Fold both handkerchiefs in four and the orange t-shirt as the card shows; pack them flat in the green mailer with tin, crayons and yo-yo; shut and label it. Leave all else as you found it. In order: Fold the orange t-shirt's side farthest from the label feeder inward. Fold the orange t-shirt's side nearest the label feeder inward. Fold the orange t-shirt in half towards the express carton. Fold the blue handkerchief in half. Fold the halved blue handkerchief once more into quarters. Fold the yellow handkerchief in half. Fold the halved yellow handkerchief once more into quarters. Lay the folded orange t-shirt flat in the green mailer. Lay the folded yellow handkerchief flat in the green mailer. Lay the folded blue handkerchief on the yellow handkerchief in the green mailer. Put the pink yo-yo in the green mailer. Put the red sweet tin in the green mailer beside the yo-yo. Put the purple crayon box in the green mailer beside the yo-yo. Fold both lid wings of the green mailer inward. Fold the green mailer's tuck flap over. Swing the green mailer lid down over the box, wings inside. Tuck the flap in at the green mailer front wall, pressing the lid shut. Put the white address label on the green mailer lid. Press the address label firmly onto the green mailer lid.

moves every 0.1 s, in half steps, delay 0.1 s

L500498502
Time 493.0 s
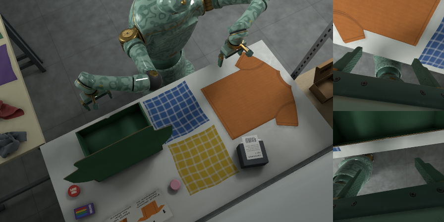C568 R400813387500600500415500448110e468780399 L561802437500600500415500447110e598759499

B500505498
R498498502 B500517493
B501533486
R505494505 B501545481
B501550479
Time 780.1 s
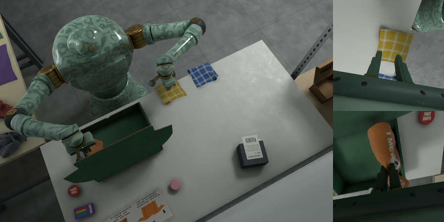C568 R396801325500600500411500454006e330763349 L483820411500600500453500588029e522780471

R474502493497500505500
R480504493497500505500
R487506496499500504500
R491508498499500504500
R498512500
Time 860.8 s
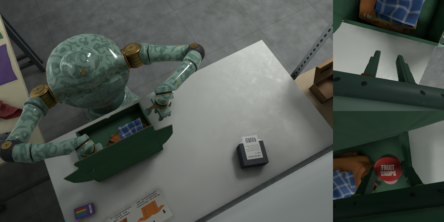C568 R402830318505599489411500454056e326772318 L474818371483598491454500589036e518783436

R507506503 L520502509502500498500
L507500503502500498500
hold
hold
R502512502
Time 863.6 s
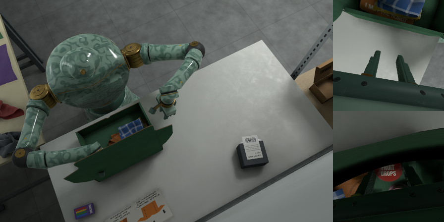C568 R406850318503600494411500455060e333784314 L478819372484598492454500589036e519784439

R498494500498500500500
R498478502
R497456505498500498500
R491426506495500497500
R483404509493500497500
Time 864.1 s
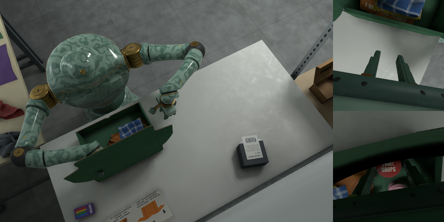C568 R406845318504600493411500454065e333781315 L478819372484598492454500589036e519784439

R469408508
R452426503498498498500
R433454490498488500500
R419476478500478500500
R413488471500472500500
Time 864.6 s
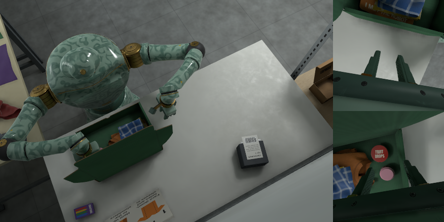C568 R395825318506599489413500451065e320771320 L478819372484598492454500589036e519784439

R413494467500470500500
R417498466500470502500
R422500465500468502500
R430502464500466502500
R441502464501468504503
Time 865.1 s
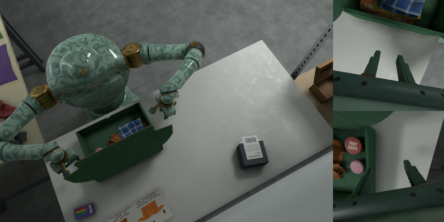C568 R373823309510599491430501428065e297780325 L478819372484598492454500589036e519784440

R448504461499468504500
R454506458499468504500
R460508459501468504500
R468508459501468504500
R479508461499468504500
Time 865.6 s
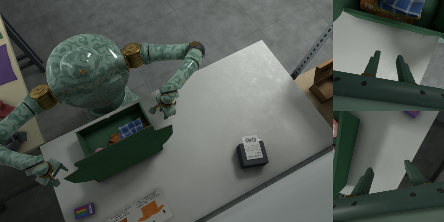C568 R359824298511599495456500410068e289786329 L478819372484598492454500589036e519784440

R491508463499468504500
R502508467498470502500
R511508472500470502503
R519510468501470504500
R523512461501468504500
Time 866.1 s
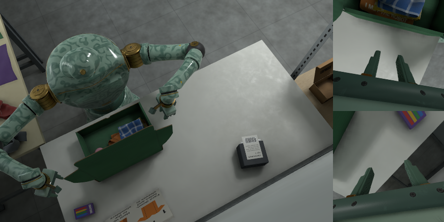C568 R357827288509600499485500401068e293789326 L478819372484598492454500589036e519784439

R524514455500468502500
R526516453500468502500
R529518450500470502500
R535522449500472502500
R552530452498474502500
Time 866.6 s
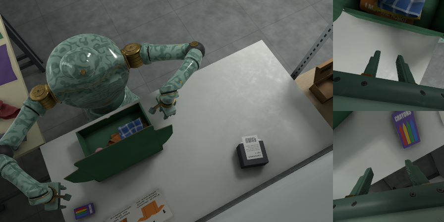C568 R365831276507600503515502401071e306791319 L478819372484598492454500589036e519784439

R566534459498478500500
R562530470498486498500
R543522480498492498500
R521510490
R508500499
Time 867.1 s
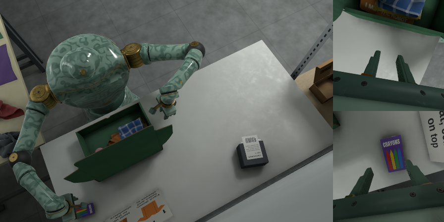C568 R379840266506600504532502405071e325795313 L478819372484598492454500589036e519784439

R502498502498500500500
hold
R500500500
R501510496498500500500
R505522493498502502497
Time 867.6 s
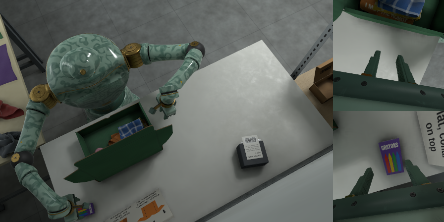C568 R380840265506600503533501406071e326795313 L478819372484598492454500589036e519784439

R509538492499502504500
R507546493497500505500
R503540495
R502528500
R500514502
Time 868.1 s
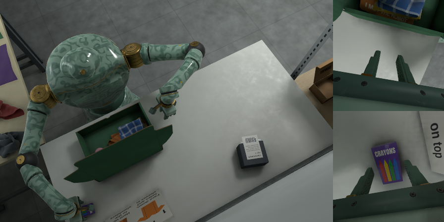C568 R381850263503600502532501405068e329800313 L478819372484598492454500589036e519784439

R500502500500500500497
hold
hold
hold
hold
R498498502500500500497
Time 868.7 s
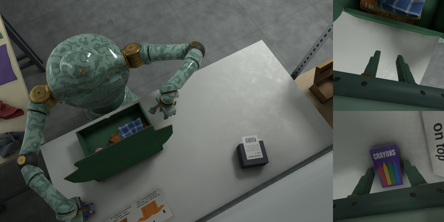C568 R382852263503600502532501405065e329801313 L478819372484598492454500589036e519784439

R498498502500500500496
R500498500500500500497
hold
R500500502500500500497
hold
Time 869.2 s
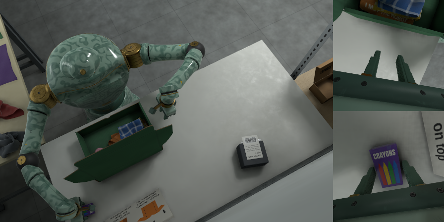C568 R382852263503600502532501405059e329801313 L478819372484598492454500589036e519784439

R498498500500502500497
hold
R500498502500500500497
hold
R500498502500500500497
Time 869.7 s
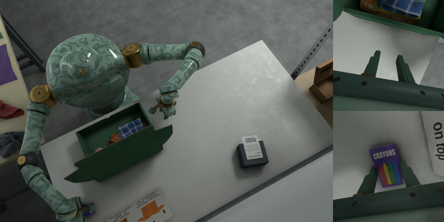C568 R382852263503600502532501405050e329801313 L478819372484598492454500589036e519784439

hold
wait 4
R492478501
R483456507
R466440523500498498500
R450434540500494498500
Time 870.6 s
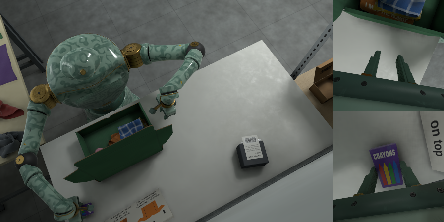C568 R380847264503600502532501405049e327799313 L478819372484598492454500589036e519784439

R442440551500494498500
R444452563502494498500
R453458574
R460462583502494500500
R467466587502494500500
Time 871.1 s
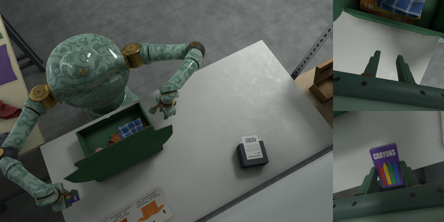C568 R367833278505600501536500407049e307793318 L478819372484598492454500589036e519784440

R473472588502494502500
R484478592502494502500
R495480594502494502500
R511484594500494502500
R529488592500494500500
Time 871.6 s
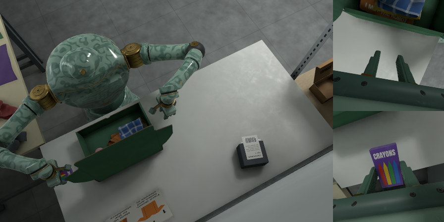C568 R361825303504600502541500409049e293789325 L478819372484598492454500589036e519784439

R541492590502494500500
R547494589502496502500
R548498585500498502500
R550500582500498502500
R553502580500498502500
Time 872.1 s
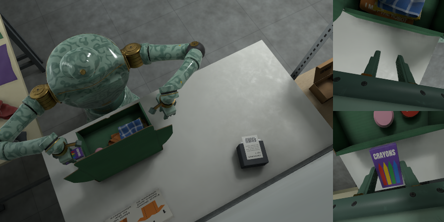C568 R371824326503600501545499411049e299783323 L478819372484598492454500589036e519784439

R557508577500500502500
R561516576500500502500
R560524572500500502500
R544530553
R526530532
